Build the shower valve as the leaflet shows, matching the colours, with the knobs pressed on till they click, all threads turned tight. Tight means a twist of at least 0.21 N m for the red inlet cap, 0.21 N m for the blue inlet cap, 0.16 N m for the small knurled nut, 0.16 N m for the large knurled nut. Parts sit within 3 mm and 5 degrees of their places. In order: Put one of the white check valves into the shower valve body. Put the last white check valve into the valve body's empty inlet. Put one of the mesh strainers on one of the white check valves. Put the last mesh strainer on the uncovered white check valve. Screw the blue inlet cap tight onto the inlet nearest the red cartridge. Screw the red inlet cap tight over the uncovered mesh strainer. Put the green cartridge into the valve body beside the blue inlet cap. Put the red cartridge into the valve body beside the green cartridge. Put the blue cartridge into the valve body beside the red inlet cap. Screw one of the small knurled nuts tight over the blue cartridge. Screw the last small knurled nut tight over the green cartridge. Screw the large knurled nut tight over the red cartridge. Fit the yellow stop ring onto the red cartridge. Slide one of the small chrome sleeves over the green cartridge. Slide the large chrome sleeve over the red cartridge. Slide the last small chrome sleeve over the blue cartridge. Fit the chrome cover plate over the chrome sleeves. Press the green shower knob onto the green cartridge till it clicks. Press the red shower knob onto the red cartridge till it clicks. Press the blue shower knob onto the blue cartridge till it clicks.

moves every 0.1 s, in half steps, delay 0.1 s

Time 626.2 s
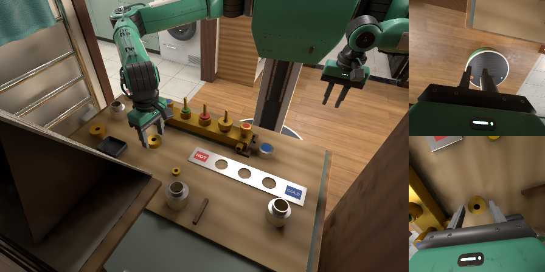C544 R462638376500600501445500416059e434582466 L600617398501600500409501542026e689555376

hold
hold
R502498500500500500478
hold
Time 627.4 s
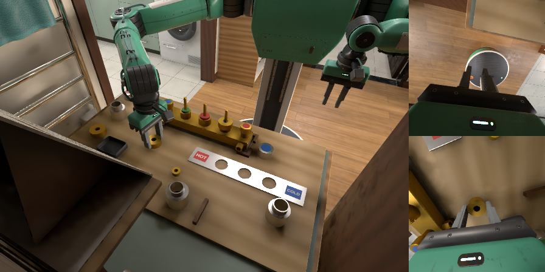C544 R463639377500600501445500416043e434582466 L600617398501600500409501542026e689555376

R512456512500474500500
R521442522500446502500
R531434532500420502500e495474507
R540430541500404500500e494472509
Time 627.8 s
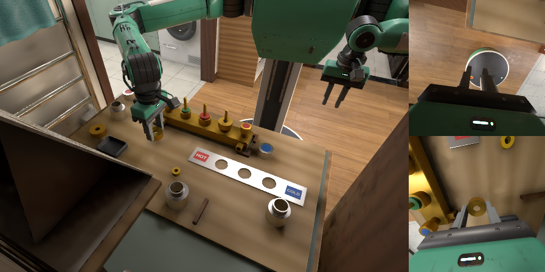C544 R466628380499600500472500404043e432577468 L600616398501600500409501542026e689555376

R545428544500398500500e494470509
R545430544502398500500
R543436544502396500500
R540448541502396500500
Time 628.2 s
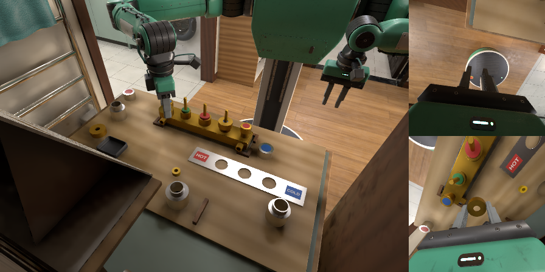C544 R475613389499600500548501412043e431572471 L600616398501600500409501542026e689555376

R538468539502396500500
R536486537500394500500e499494504
R531500532500396502500e499498504
R526508527500400502500e499502504
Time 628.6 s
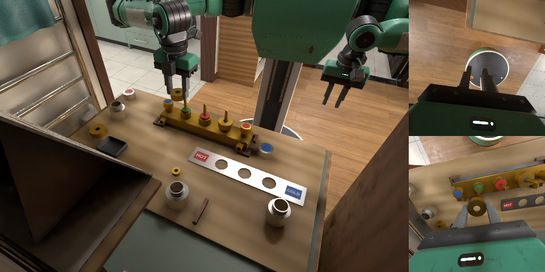C544 R483608397499600500597501475043e430570473 L600616398501600500409501542026e689555376

R517510517500422500500
R509508508500446500500
R504504503500472500500
hold
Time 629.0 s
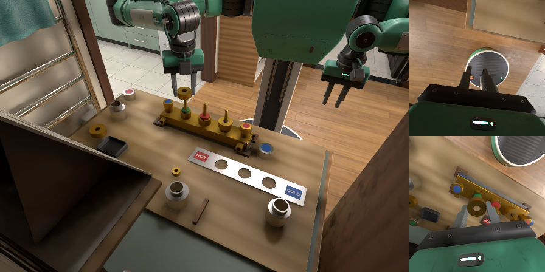C544 R486610400498600499596502527043e430571473 L600617398501600500409501542026e689555376

hold
hold
hold
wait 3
R502514502
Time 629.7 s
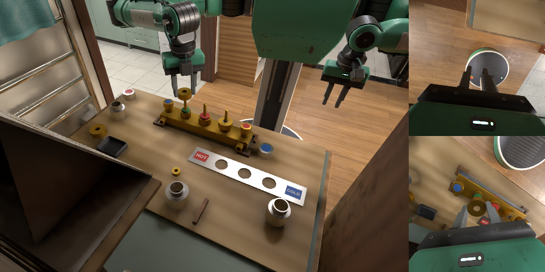C544 R486610400499600499596502528043e430571474 L600617398501600500409501542026e689555376

R502532502
R500544500
R500548500
R502538502
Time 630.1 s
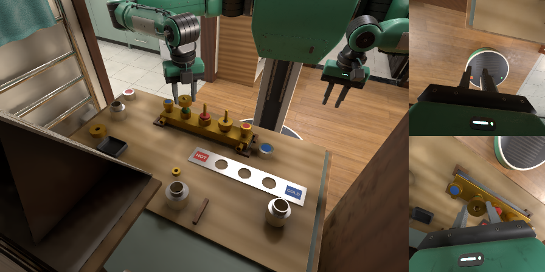C544 R486620400499600500596502528043e430575475 L600617398501600500409501542026e689555376

R502520502
R502510500
R502508500
R502508500
